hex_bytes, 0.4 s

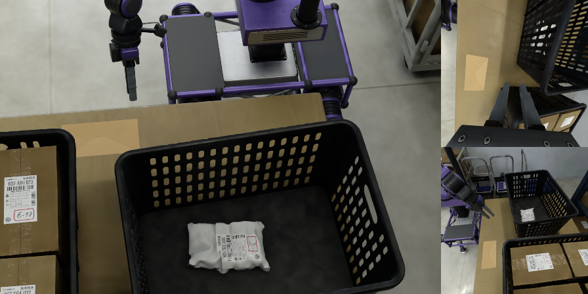R -143 1522 966, 5 91 -42, 25 -41 -87, 22. Camera 1868, 4 88 47, 100 -5 0

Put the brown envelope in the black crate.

61A4D4B0F7AC7FF8B0DE6
